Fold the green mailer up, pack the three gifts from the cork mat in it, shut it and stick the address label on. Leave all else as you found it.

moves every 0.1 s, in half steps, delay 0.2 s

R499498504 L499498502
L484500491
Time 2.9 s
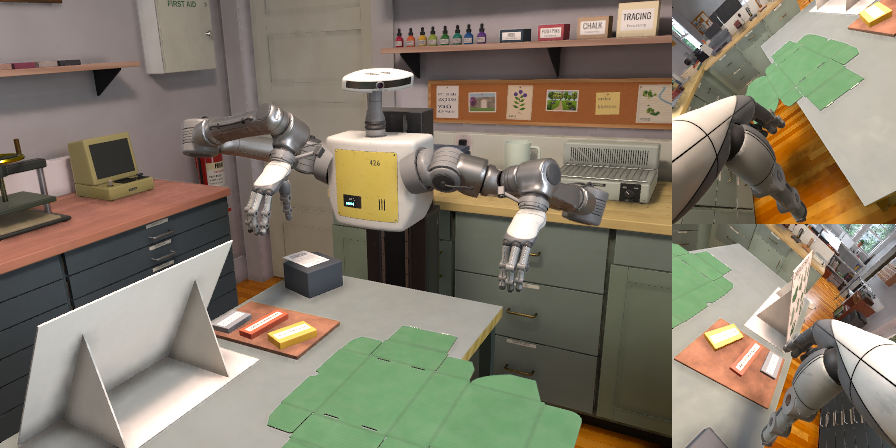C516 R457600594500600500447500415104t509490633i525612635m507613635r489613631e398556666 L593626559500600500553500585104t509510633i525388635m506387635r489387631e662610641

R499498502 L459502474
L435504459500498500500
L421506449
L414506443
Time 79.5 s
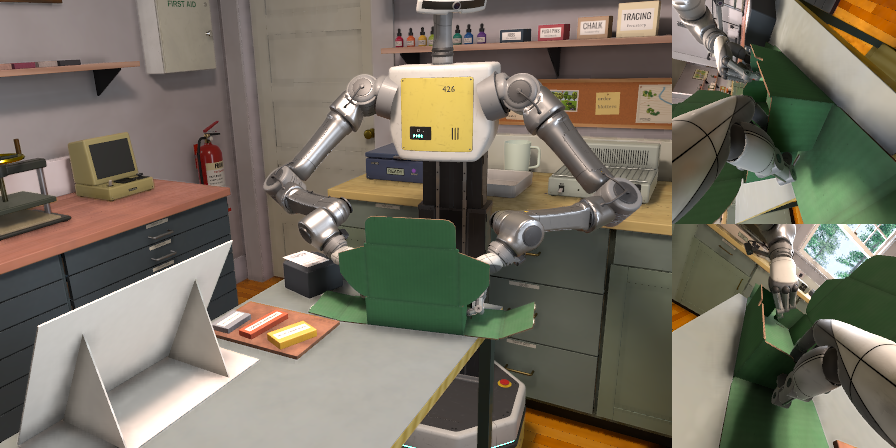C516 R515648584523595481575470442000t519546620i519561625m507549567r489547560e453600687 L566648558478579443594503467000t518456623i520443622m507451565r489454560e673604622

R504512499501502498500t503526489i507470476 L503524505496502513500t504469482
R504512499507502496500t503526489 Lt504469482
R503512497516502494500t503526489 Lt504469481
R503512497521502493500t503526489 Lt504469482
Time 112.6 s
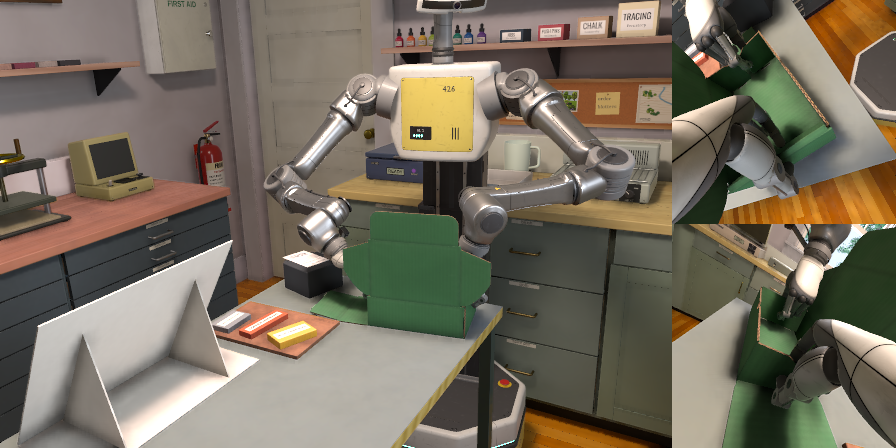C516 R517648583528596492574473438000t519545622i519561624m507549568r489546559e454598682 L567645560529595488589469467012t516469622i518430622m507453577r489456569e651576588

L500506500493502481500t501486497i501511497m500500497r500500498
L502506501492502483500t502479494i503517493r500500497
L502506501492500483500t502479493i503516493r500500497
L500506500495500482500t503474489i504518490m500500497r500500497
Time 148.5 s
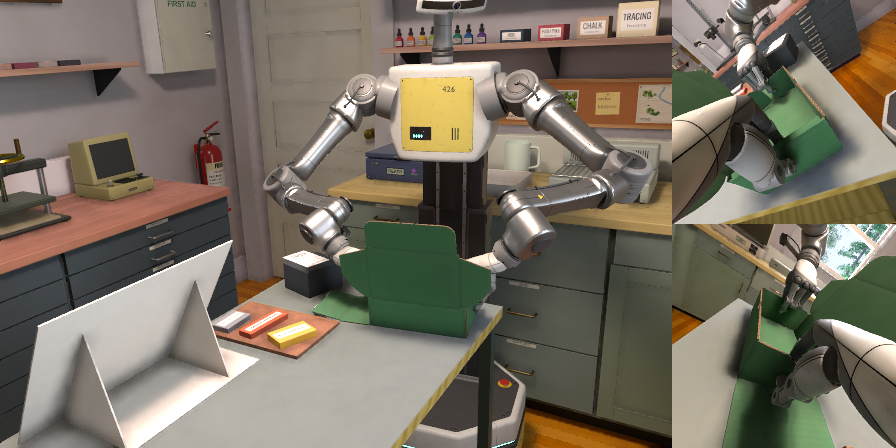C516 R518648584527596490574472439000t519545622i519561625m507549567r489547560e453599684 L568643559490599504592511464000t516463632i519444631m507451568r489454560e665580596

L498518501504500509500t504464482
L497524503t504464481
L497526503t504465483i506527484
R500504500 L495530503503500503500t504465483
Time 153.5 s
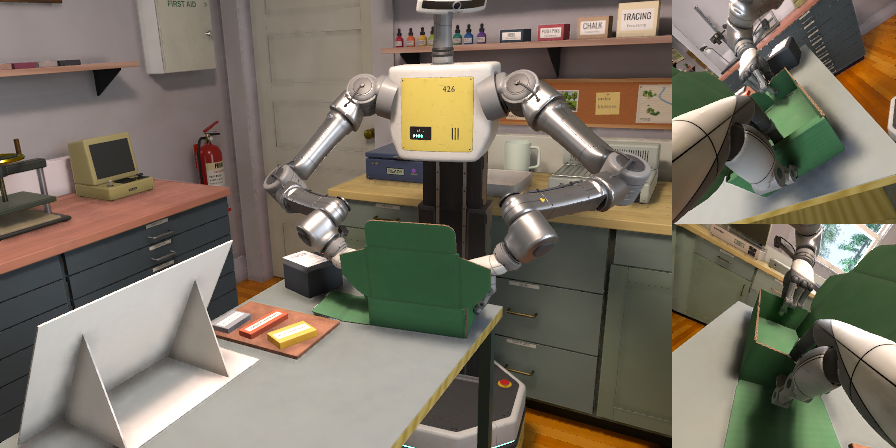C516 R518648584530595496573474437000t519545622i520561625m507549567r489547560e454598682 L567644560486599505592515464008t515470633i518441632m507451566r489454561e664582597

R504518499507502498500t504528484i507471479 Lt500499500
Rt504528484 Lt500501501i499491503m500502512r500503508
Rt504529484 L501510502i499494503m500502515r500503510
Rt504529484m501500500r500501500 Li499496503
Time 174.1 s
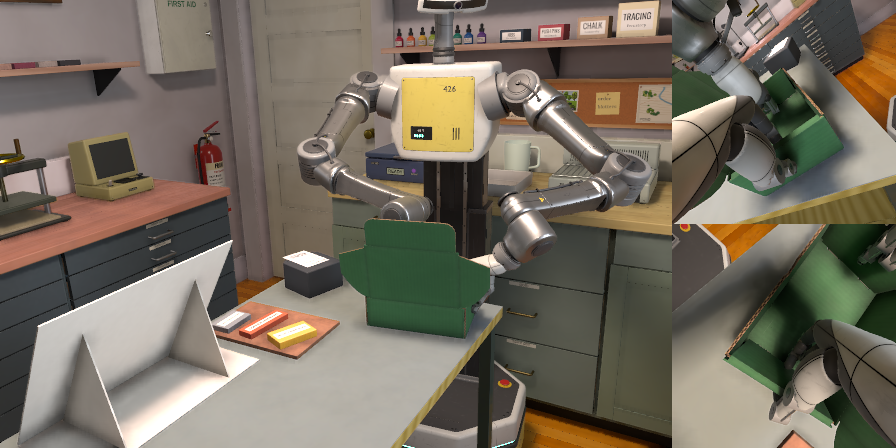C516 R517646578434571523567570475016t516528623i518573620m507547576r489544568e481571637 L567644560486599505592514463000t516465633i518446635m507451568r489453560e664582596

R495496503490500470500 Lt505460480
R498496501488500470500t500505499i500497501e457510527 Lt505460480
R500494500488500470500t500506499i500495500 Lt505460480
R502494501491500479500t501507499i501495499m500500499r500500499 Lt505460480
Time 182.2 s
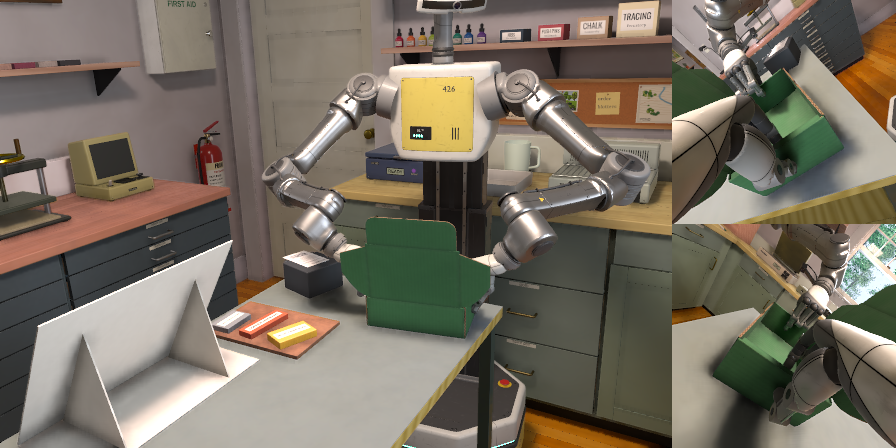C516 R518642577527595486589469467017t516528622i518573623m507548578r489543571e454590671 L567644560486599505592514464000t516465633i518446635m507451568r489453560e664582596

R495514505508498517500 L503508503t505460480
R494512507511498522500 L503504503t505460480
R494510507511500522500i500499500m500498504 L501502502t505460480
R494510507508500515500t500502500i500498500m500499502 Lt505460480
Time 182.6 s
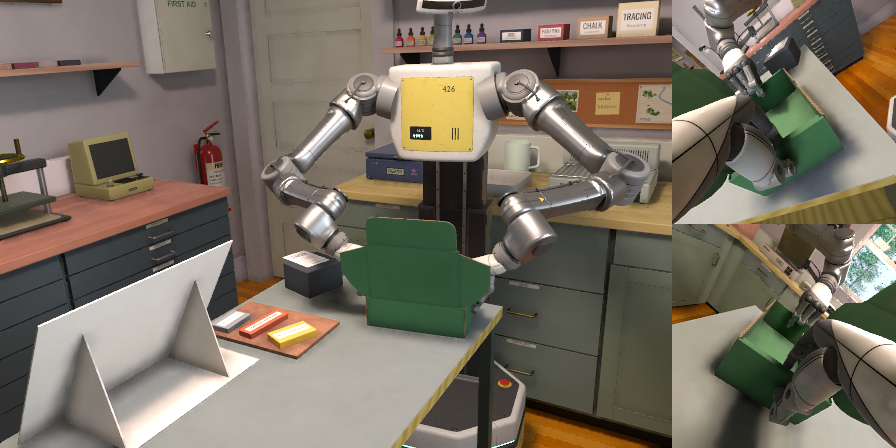C516 R518642577522597488591475467017t516528622i518573623m506548578r489543571e454589670 L567644560487599505592514464000t516465633i518446635m507451568r489453560e664582596

R494510507t500505499i500494498m500500499r500500498 Lt504465484i507533479
R495490509t500501500i499500500m500500501r500500501 Lt502484495i503515493
R495460509i500501500r500500501 L503502503t500501500i500499500
R495428509r500500501e476462495
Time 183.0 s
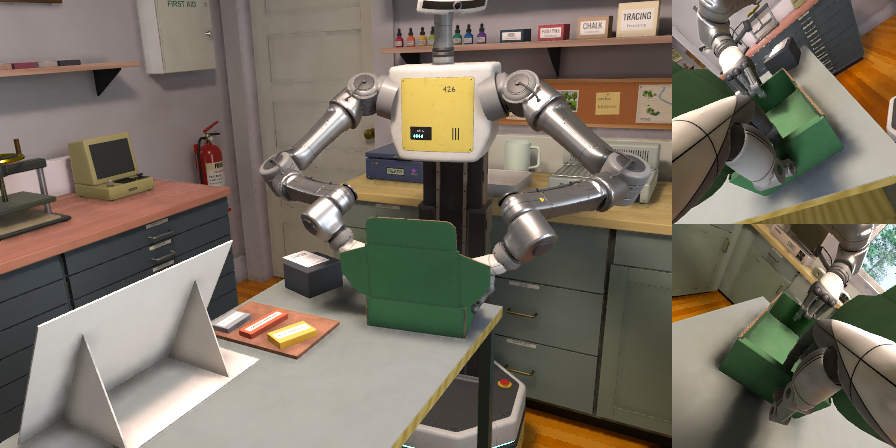C516 R517642577512599492593486466014t516529622i518572623m506548578r489543571e454585667 L567644560486599505592515464000t516465633i518446635m507451568r489453560e664582596

R489412511m500500501
R467418520 Lt500500499i500500499
R444430528 Lt500501499i500499499
R426450535 Lt499505500i499492500m500500502r500501502
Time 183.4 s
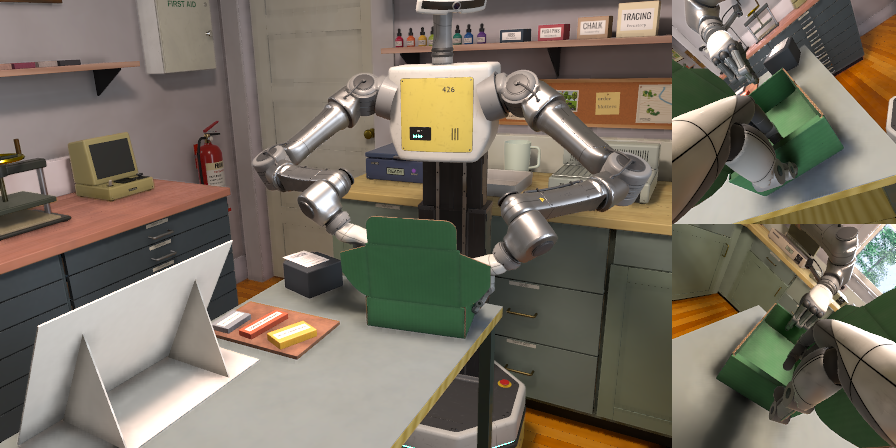C516 R516632579512599493593487466014t516529622i518573623m506547580r489543571e448579668 L567644560487599505592514464003t516467634i518444635m507451568r489453560e664582596

R415466537 L499500502t499508501i498484500m500502505r500503506
R413476538 L499478502i498485501m500503509r500503507
R413478536 L500452500t500503501i499491501m500500510r500502507
R420480534 L502426499t500499501m500500505r500501505
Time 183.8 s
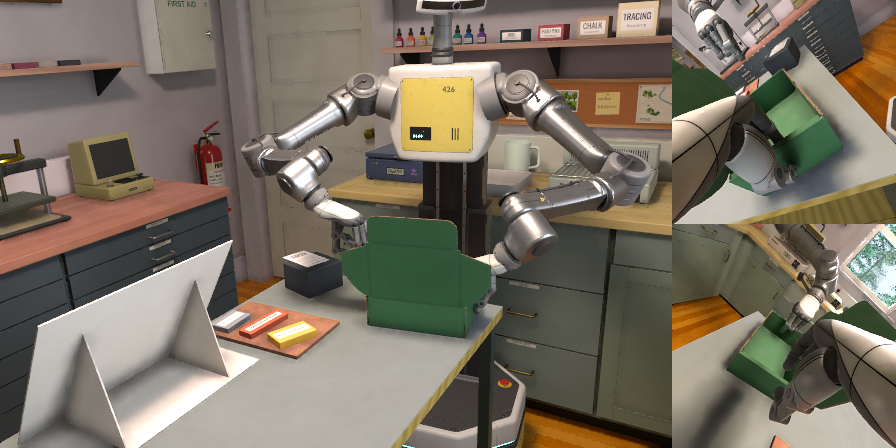C516 R503619584512599493593486466014t516529622i518573623m506547580r489543571e439572676 L567644560487599505592515464008t515470633i518439634m507451568r489454561e665582596

R429482532 L506410500t501497500m500500503e515452483
R441482527 L519406499501502498500m499500502r500500502
R450486521 L532406496499504498500
R469492514 L546414498499506498500t500499500m500499502
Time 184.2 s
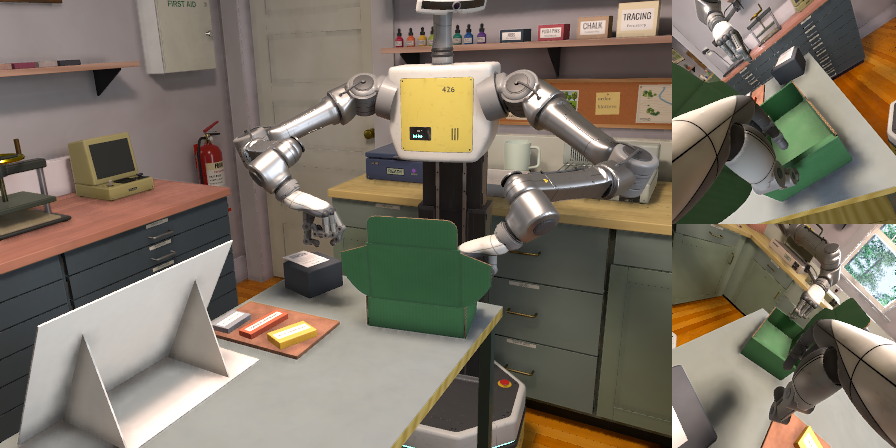C516 R484614592512599493593486466014t516529622i518573623m506547580r489543571e433567686 L568630559487599505592514464017t515473634i516427636m507453578r489457570e668575594

L555420497499506498500
L557428497501504496500m500500501
L555436497501504496500
L549446497501504498500
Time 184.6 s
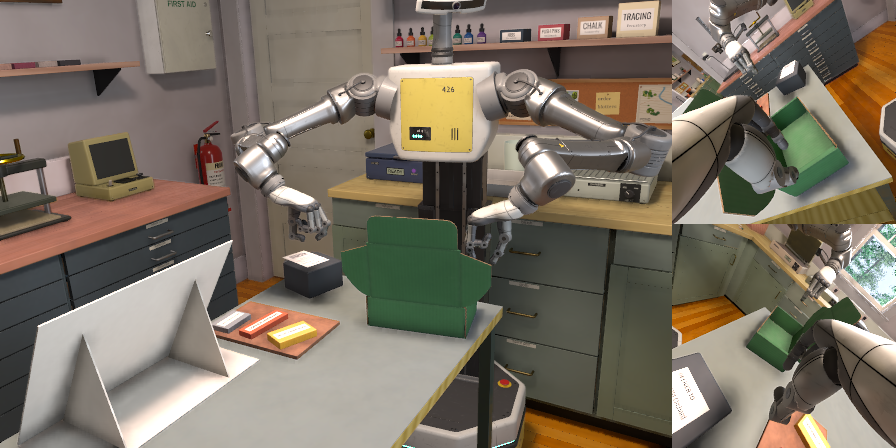C516 R477612595512599493593486466015t516529622i518573623m506547580r489543571e430565690 L577611558489599504591512460015t515472634i516427636m507453580r489457571e675563594

L540452499501504498500
L533460501
L525468501501502498500
L516482500
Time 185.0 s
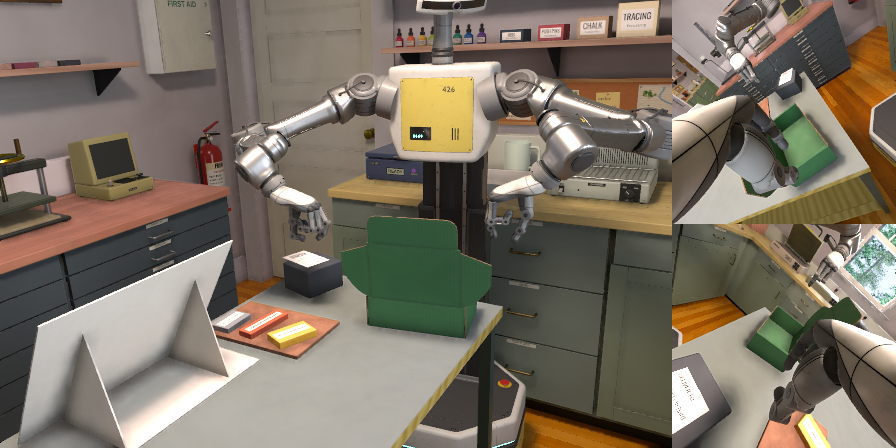C516 R477612595512599493593487466015t516529622i518573623m506547580r489543571e431565690 L587599557490599504590510458015t515471634i516427636m507453580r489457571e681555596

L506492502
hold
hold
hold
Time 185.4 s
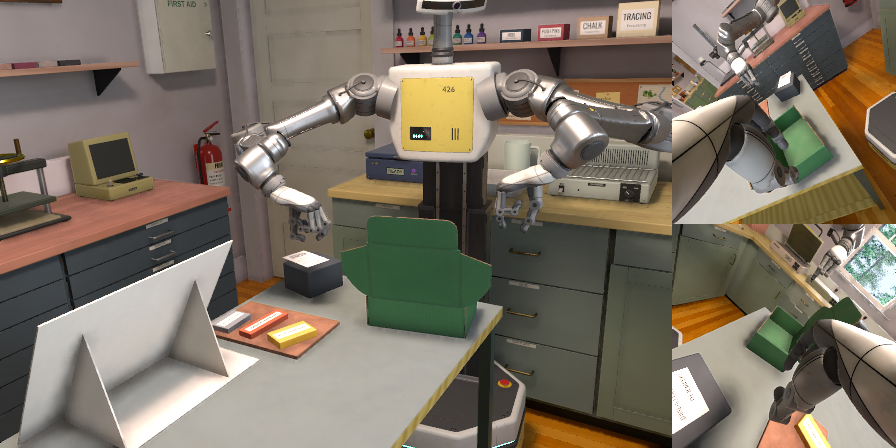C516 R477612595512599493593487466015t516529622i518573623m506547580r489543571e431565690 L591595557491600504590510457015t515471634i516427636m507453580r489457571e683552597

hold
hold
R501498504 L501498504
hold
R499498504
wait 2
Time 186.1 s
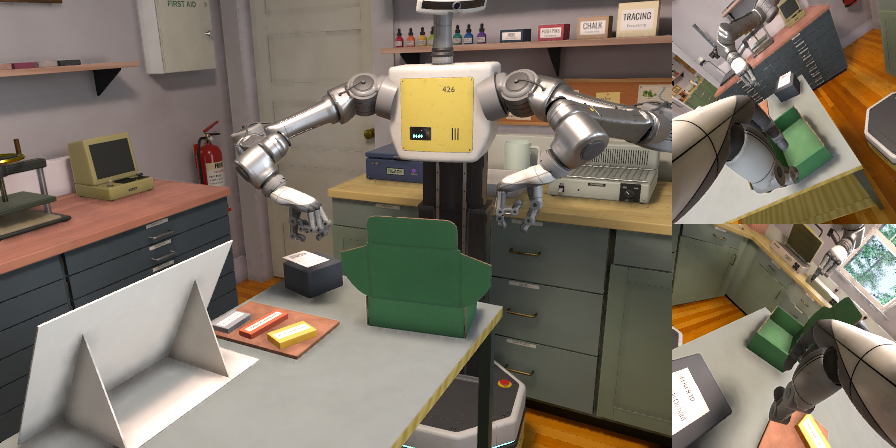C516 R477612595512599493593487466015t516529622i518573623m506547580r489543571e430565690 L591595557491600504590510457015t515471634i516427636m507453580r489457571e683552597

R501502502 L501502502
R501514502e500510494 L501514502e495510495
R499530502e500526494 L499528502e495528495
R499538502e502540494 L499538502e493542496
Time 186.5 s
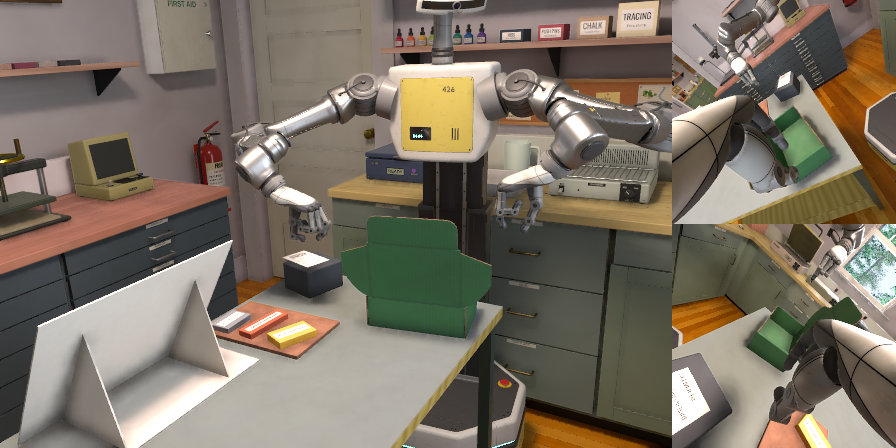C516 R477613595512599493593486466015t516529622i518573623m506547580r489543571e430565690 L591596557491600504590510457015t515471634i516427636m507453580r489457571e683552597

R499534502e504538495 L499536502e495540496
R501522504e502526494 L501522502e495528496
R501508504 L501506502498500499500
hold
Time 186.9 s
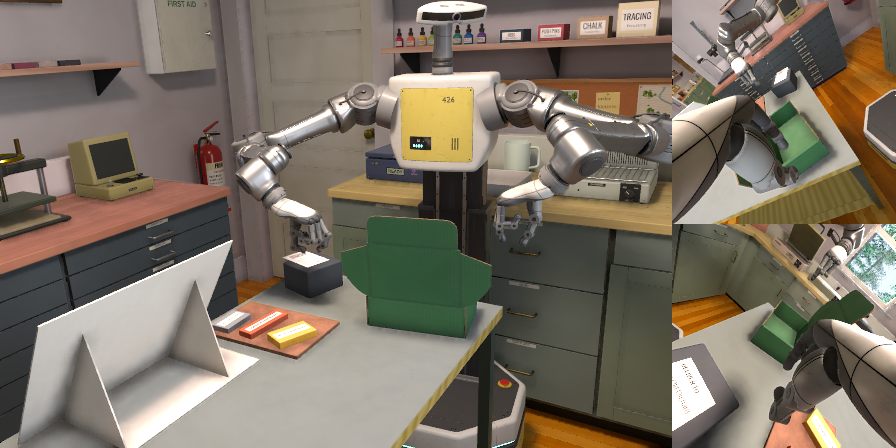C516 R477621595512599493593487466015t516529622i518573623m506547580r489543571e430572690 L591604557491600505590510457015t515471634i516427636m507453580r489457571e683559597

hold
R499500502
hold
Rt500499501i500501502
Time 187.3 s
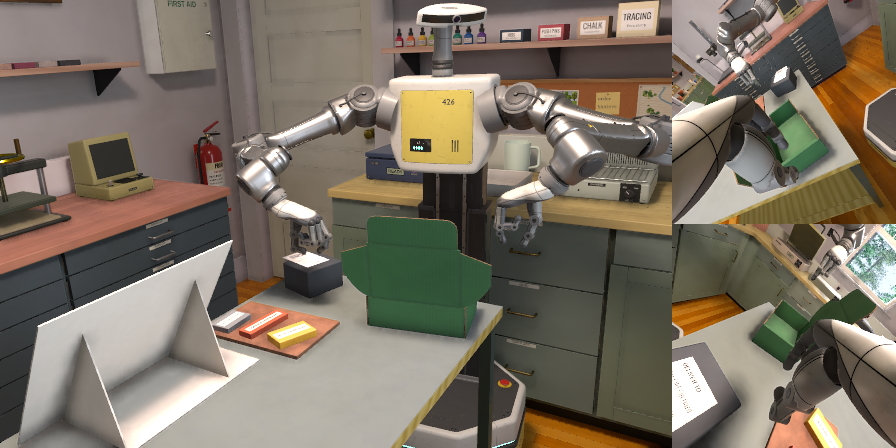C516 R477621595512599493593487466015t516529622i518573623m506547580r489543571e430573690 L591604557492600504590509457015t515471634i516427636m507453580r489457571e684560597

Rt498494506i500509508m500500509r500499504
Rt496481512i501522512m499508531r500499522
Rt494468511i503529510m499536550r498525552
Rt494468504i507529503m500561543r498553555
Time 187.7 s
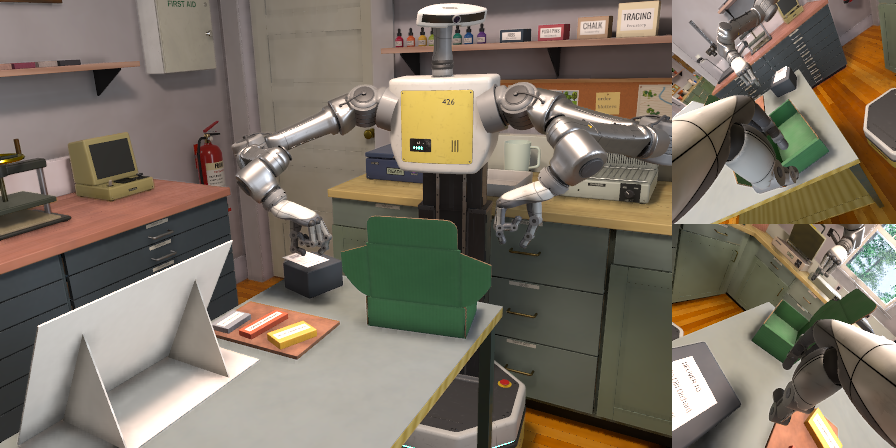C516 R477621595512599493593487466021t515526626i518579629m506546585r489542574e430573690 L591604557492600504590509457015t515471634i516427636m507453580r489457571e683560597

Rt497479499i503517499m501555523r499566535
Rt499490498i504508499r502548509
Rm501512500
Rr501509499
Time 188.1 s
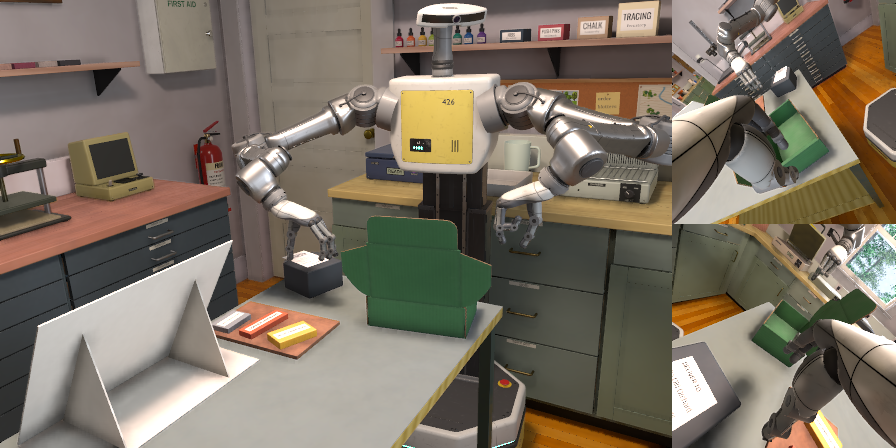C516 R477621595512599493593487466100t509492633i523611635m506605635r487599633e430573690 L591604557492600504590509457015t515471634i516427636m507453580r489457571e683560597

R496500491502504501500t501506501i501496501m500496500r500497499
R489506466501512502500t501509501i500494500m500490500r500492500
R481512441503522505500t502512501i500492500m500488500r500489500
R474516422505530505500t502511500i500494499m500489500r500490500
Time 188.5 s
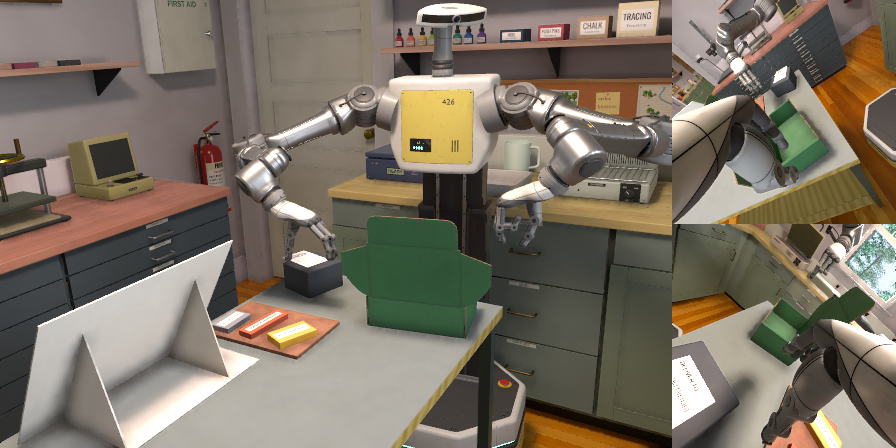C516 R476621594511599494592487464099t509493634i525608636m507609635r489609631e430573689 L591604557492600504590509457015t515471634i516427636m507453580r489457571e683560597

R472516413505532505500t501508500i500493499m500495500r500496500
R476518408504534507500t500502500i500497500m500496500r500496500
R483522406504534507500t500502500i500496500r500497500
R490524408502534507500t500502500i500499500m500499500
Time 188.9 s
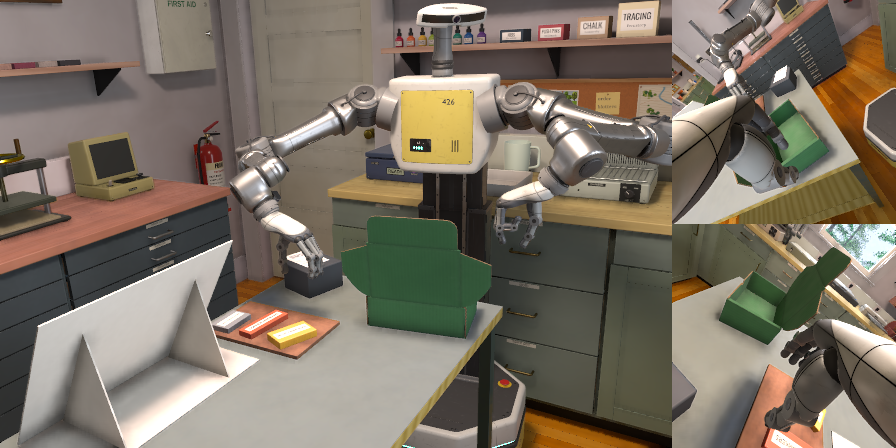C516 R471625577507600496583492445076t511506634i525598636m507597635r489599631e435574679 L591604557492600504590509457015t515471634i516427636m507453580r489457571e683560597

R495522413502532507500t500514500i500493500m500497500e549494427
R497520420502530507500t500500499i500499500m500499500e553494430
R499516429500524506500t500505500i500497500m500498500
R502516442500518506500t499494500i500502500m500501500 L499498504
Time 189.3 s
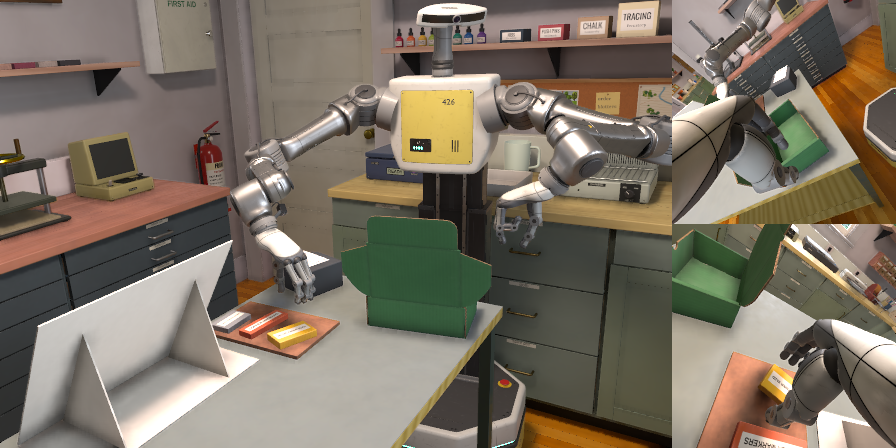C516 R468631557503600499568498427066t512512634i525594636m507595635r489596631e444574664 L591604557492600504590509457015t515471634i516427636m507453580r489457571e684560597

R501510459499510504500
R499504481
R499500498498502501500
hold
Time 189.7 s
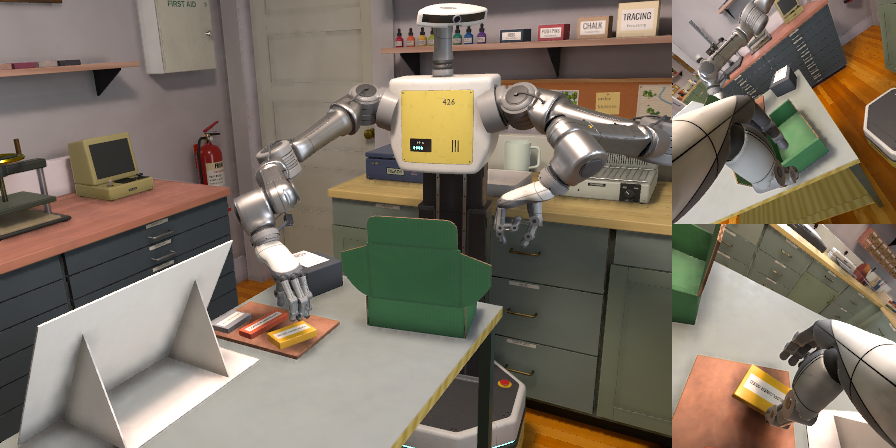C516 R468634546501600501560500420071t512508634i525595636m507595635r489596631e454573652 L591604557492600504590509457015t515471634i516427636m507453580r489457571e684560597

hold
R499520504
R499544504
R499554504
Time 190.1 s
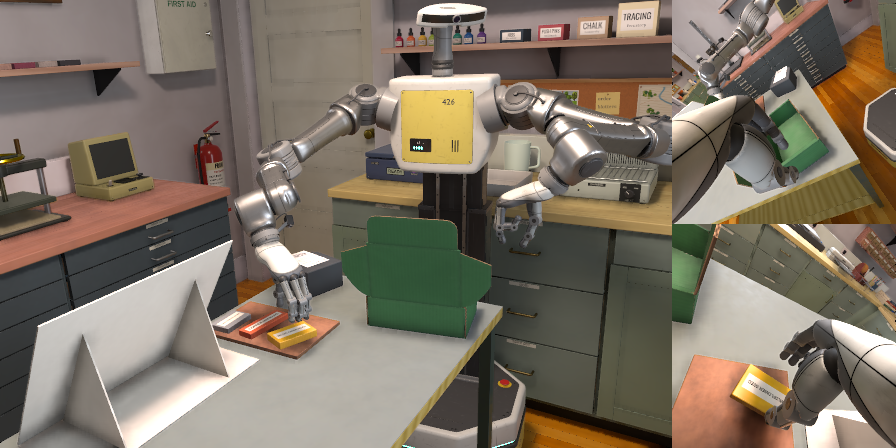C516 R468634546500600500559500419072t511507634i525595636m507595635r489596631e455574652 L591604557492600504590509457015t515471634i516427636m507453580r489457571e684560597

R499548504
R499538504
R499530504
R499516504
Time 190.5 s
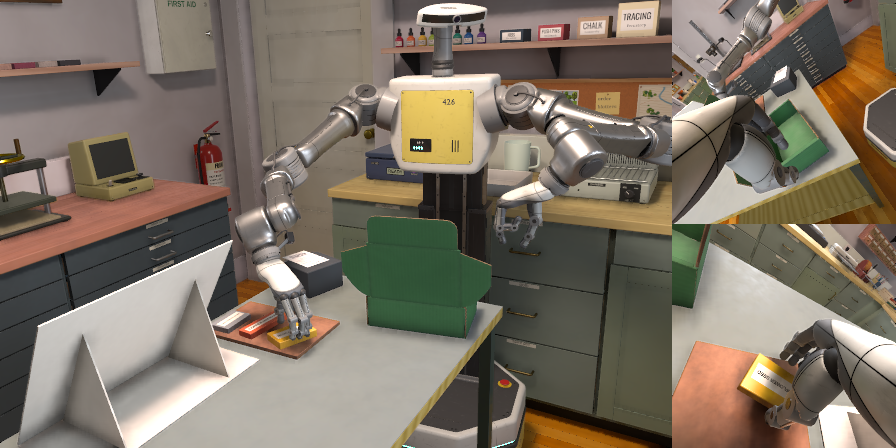C516 R468645546500600500559500419072t511507634i525595636m507595635r489596631e459578651 L591604557492600504590509457015t515471634i516427636m507453580r489457571e684560597

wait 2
Rm500498500r500499500
Rt501503500i500496500m500495500r500495500
hold
Rm500495500r500495500
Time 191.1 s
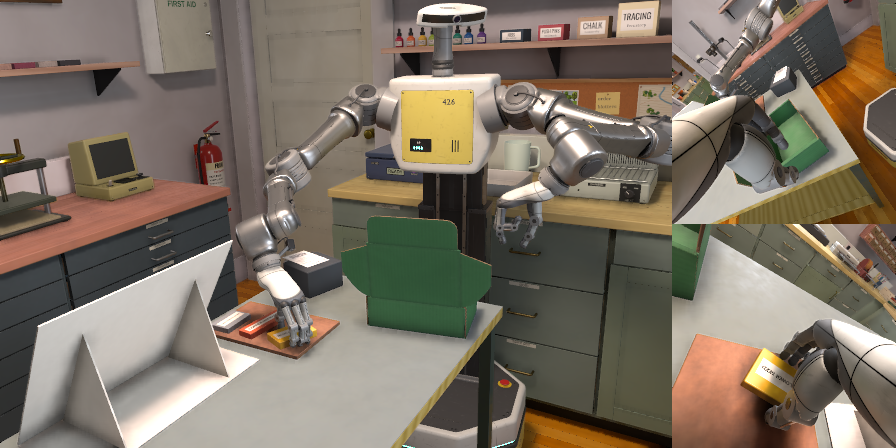C516 R468649546500600500559500419072t511507634i525595636m507595635r489596631e461580650 L591604557492600504590509457015t515471634i516427636m507453580r489457571e684560597

Rt501503500i500496500m500495500r500495500
Rt501503500i500496500m500495500r500495500
Rt501503500i500496500m500495500r500495500
Rt501504500i500496500m500495500r500495500
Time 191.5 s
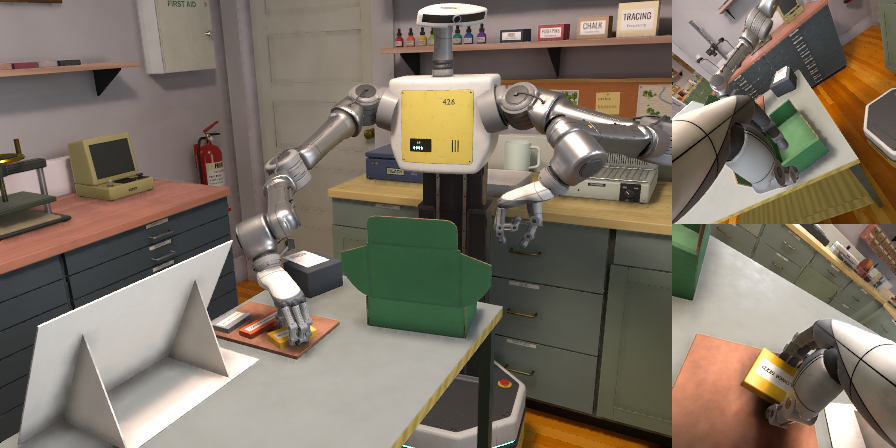C516 R468649546500600500559500419063t512510634i525591636m507588635r489590631e461580650 L591604557492600504590509457015t515471634i516427636m507453580r489457571e684560597

Rt501504500i500495500m500498500r500495500
Rt500499500i500495500m500501500r500495500
Ri500495500m500501500r499500500
Rt500505499i500498499m500498499r500499500
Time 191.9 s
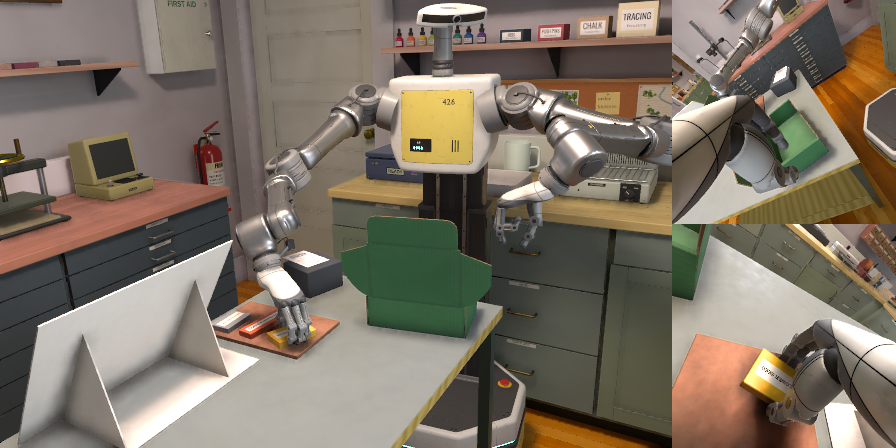C516 R468649546500600500559500419056t512513634i525585636m506584636r489584632e461580650 L591604557492600504590509457015t515471634i516427636m507453580r489457571e684560597

Rt501512499i500497499m500496499r500499500
Rt501518498i500494499m500494499r500497499
R499492504t501516498
R499466504t501516498i499491499m500494499
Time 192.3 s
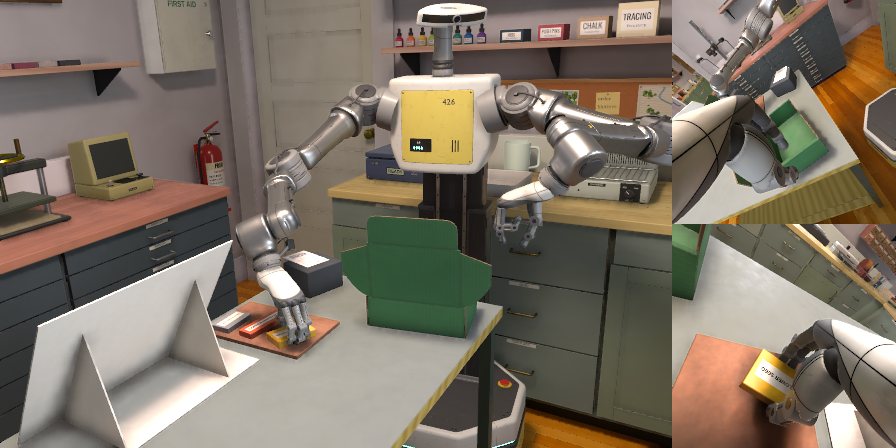C516 R468649546500600500559500419055t512513634i525584635m506584635r489583632e461580650 L591604557492600504590509457015t515471634i516427636m507453580r489457571e684560597

R500436506t501516498
R500416521500496500500t501515499r500498500e461462514
R499412541500490500500t501516499
R499430570500486500500t501516498
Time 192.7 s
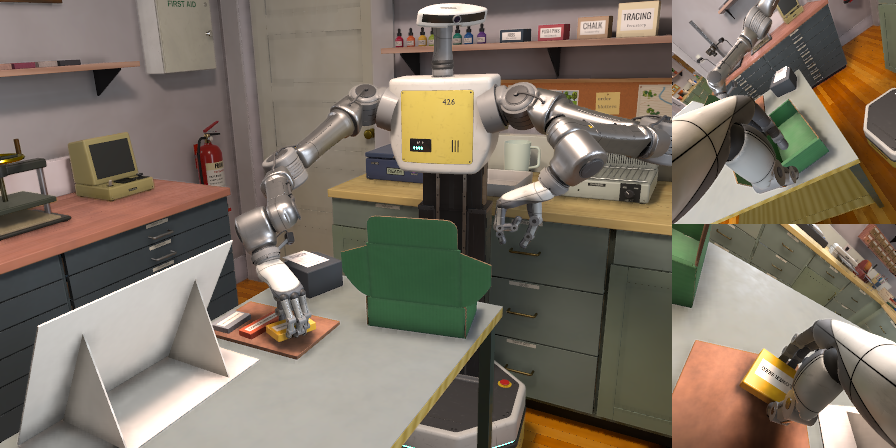C516 R468642546500600500559500419053t513514634i525583635m507583635r489583631e458578651 L591604557492600504590509457015t515471634i516427636m507453580r489457571e684560597

R501454594501484498500t501516498i500492499
R504470605501482498500t501516498
R512478607501482498500t501516498
R527482605502482499500t501516498
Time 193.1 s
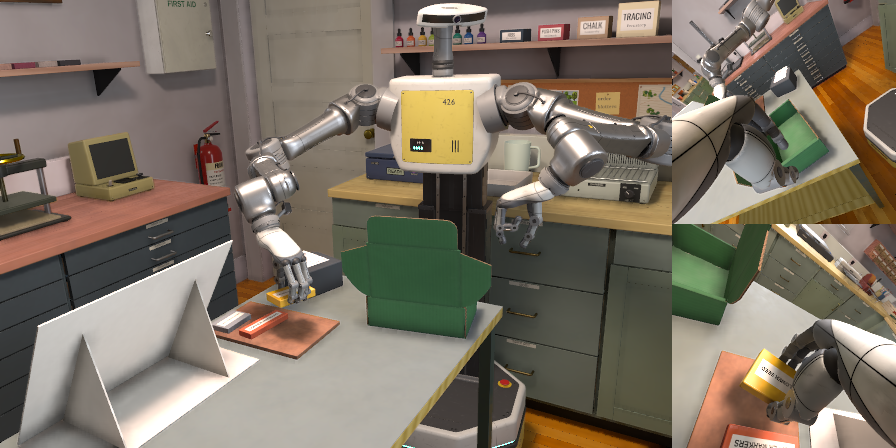C516 R468628559499600499566500425053t513514634i525583635m507583635r489583631e444573664 L591604557491600504590509457015t515471634i516427636m507453580r489457571e684560597

R541482601502484499500t501516498e464490563
R555480592502484499500t501516498
R567480579502482499500t501516498
R584486550502482499500t501516498
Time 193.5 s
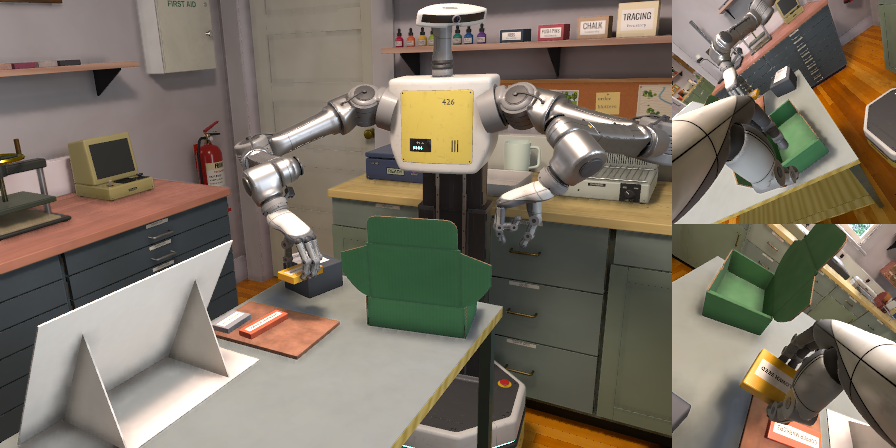C516 R473624580499600499575500434053t513514634i525583635m507583635r489583631e433571681 L591604557492600504590509457015t515471634i516427636m507453580r489457571e684560597

R597490519503482497500t501516498
R604494485503482497500t501516498
R601496466501482498500t501516498
R601498459500484500500t501516498
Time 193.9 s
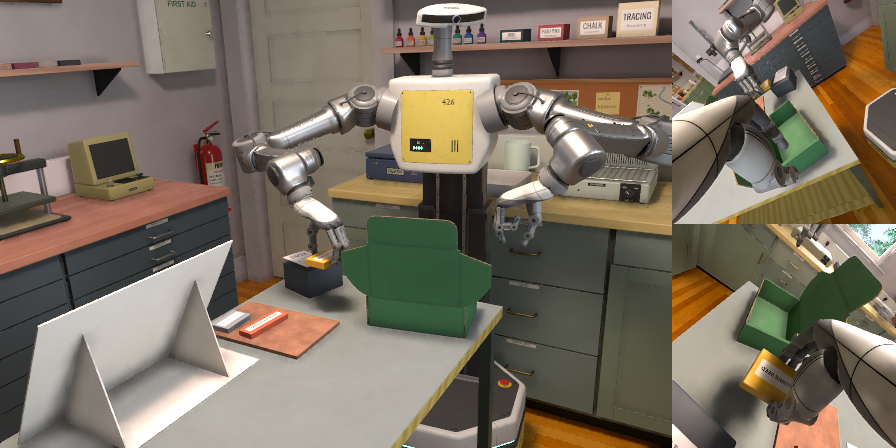C516 R490621591499600500583500444053t513514634i525583635m507583635r489583631e432572683 L591604558492600504590509457015t515471634i516427636m507453580r489457571e683560597

R599496459498484499500t501516498
R598496461498484499500t501516498
R598498461498484499500t501516498
R596498460498486499500t501516498
